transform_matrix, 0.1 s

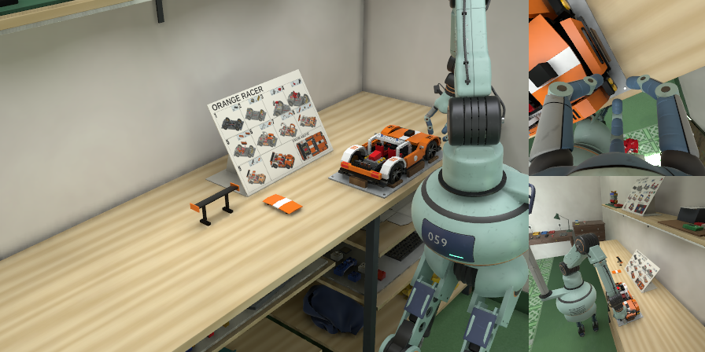R -444 -303 74, -1 -22 -98, -52 83 -18, 40, tips 0 -31 147, 21 12 146, -24 15 147. Base. Camera 1339 641 928, -63 -63 -45, -69 72 -5
matrix: -0.855 -0.519 -0.010 -0.444 -0.504 0.835 -0.220 -0.303 0.122 -0.184 -0.975 0.074; gripper: 0.040; thumb: 0.000 -0.031 0.147; index: 0.021 0.012 0.146; middle: -0.024 0.015 0.147
base: 0.000 0.000 0.000

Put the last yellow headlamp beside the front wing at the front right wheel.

matrix: -0.795 -0.606 0.001 -0.441 -0.592 0.776 -0.218 -0.306 0.132 -0.173 -0.976 0.084; gripper: 0.079; thumb: 0.000 -0.053 0.147; index: 0.044 0.025 0.147; middle: -0.044 0.026 0.147
